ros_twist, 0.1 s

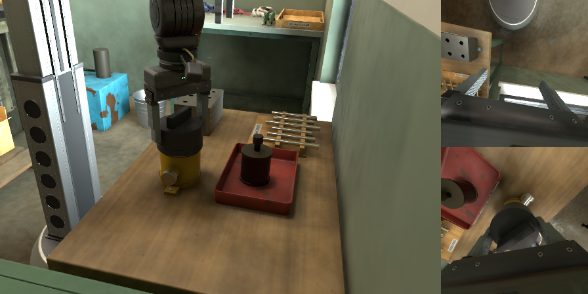R 503 -403 110, 1 0 -100, -62 -79 0, 87. L 442 118 242, 0 0 -100, 0 100 0, 110. Camera 738 -982 403, -23 85 -47, 96 27 4

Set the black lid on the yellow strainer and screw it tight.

right_twist: {linear: {x: 0.000, y: 0.000, z: 0.000}, angular: {x: 0.00, y: 0.00, z: -1.99}}
right_gripper: {position: 0.072}
left_twist: {linear: {x: 0.000, y: 0.000, z: 0.000}, angular: {x: 0.00, y: 0.00, z: 0.00}}
left_gripper: {position: 0.110}
